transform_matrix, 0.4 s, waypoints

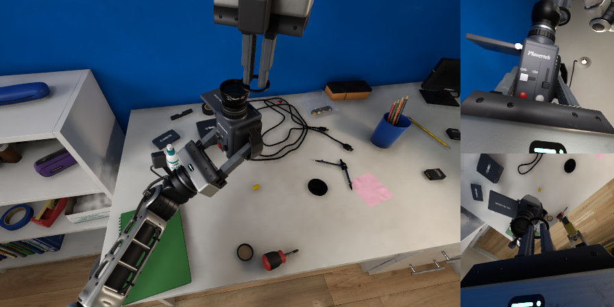R 425 -18 376, 0 0 -100, -32 -95 0, 12. L 430 9 235, 51 -72 47, -82 -58 -1, 68. Base. Head 3 50. Camera 117 4 557, 64 3 -77, 5 -100 0
right matrix: 0.946 -0.324 -0.005 0.425 -0.324 -0.946 0.003 -0.018 -0.005 -0.001 -1.000 0.376; gripper: 0.012
left matrix: -0.274 -0.817 0.507 0.430 0.380 -0.576 -0.724 0.009 0.884 -0.006 0.468 0.235; gripper: 0.068
base: 0.000 0.000 0.000
head: 0.053 0.873

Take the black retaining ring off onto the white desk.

right matrix: 0.861 -0.508 -0.010 0.393 -0.508 -0.861 0.005 -0.109 -0.012 0.001 -1.000 0.369; gripper: 0.017
left matrix: -0.229 -0.876 0.424 0.423 0.354 -0.481 -0.802 -0.002 0.907 -0.033 0.421 0.228; gripper: 0.057
